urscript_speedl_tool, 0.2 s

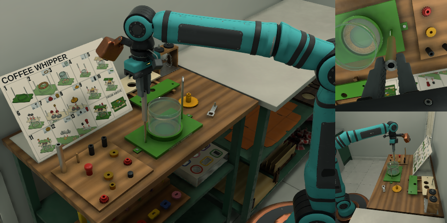R -73 624 998, 0 100 0, -68 0 -73, 17. Base. Camera 847, 0 58 82, 100 0 0

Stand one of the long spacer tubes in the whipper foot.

speedl(in_tool([0.004, -0.002, 0.107, 0.00, 0.00, 0.00]), a=5)
rq_move(234)
set_base([0.000, 0.000, 0.00])
